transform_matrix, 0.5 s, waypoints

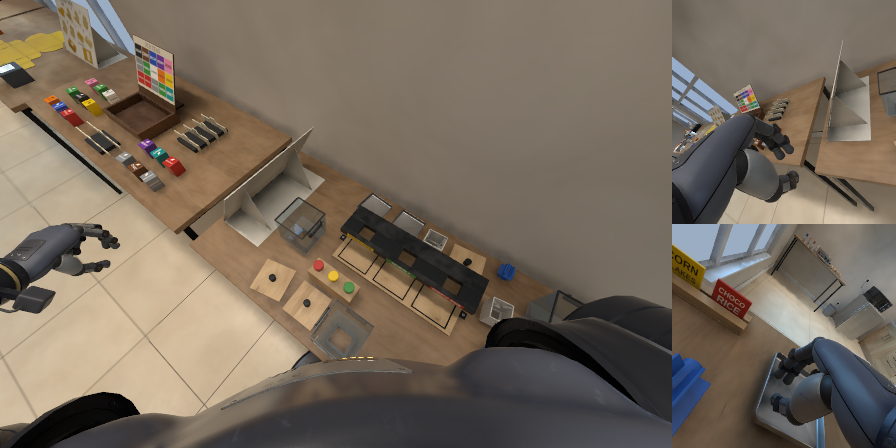R -64 -530 761, -12 -11 -99, -73 -66 17, 18, tips 14 31 124, 23 64 126, 6 64 125, -10 41 66, -21 39 60. L 400 413 1137, 26 -4 -97, -95 17 -26, 22, tips 15 -28 124, 24 -65 125, 7 -65 125, -10 -40 66, -22 -39 59. Base. Camera 118 -8 1594, 52 -9 -85, -16 -99 0
right matrix: 0.669 -0.733 -0.123 -0.064 -0.743 -0.659 -0.115 -0.530 0.003 0.169 -0.986 0.761; gripper: 0.018; thumb: 0.014 0.031 0.124; index: 0.023 0.064 0.126; middle: 0.006 0.064 0.125; ring: -0.010 0.041 0.066; little: -0.021 0.039 0.060
left matrix: -0.173 -0.951 0.257 0.400 -0.985 0.167 -0.044 0.413 -0.002 -0.261 -0.965 1.137; gripper: 0.022; thumb: 0.015 -0.028 0.124; index: 0.024 -0.065 0.125; middle: 0.007 -0.065 0.125; ring: -0.010 -0.040 0.066; little: -0.022 -0.039 0.059
base: 0.000 0.000 0.000

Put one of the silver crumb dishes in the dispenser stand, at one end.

right matrix: 0.675 -0.727 -0.130 -0.061 -0.738 -0.664 -0.117 -0.512 -0.001 0.175 -0.985 0.770; gripper: 0.021; thumb: 0.016 0.028 0.125; index: 0.023 0.065 0.126; ring: -0.010 0.040 0.066
left matrix: -0.173 -0.950 0.258 0.399 -0.985 0.168 -0.041 0.411 -0.004 -0.261 -0.965 1.138; thumb: 0.015 -0.029 0.124; index: 0.024 -0.065 0.124; middle: 0.008 -0.066 0.124; ring: -0.010 -0.040 0.065; little: -0.021 -0.039 0.059
base: 0.000 0.000 0.001
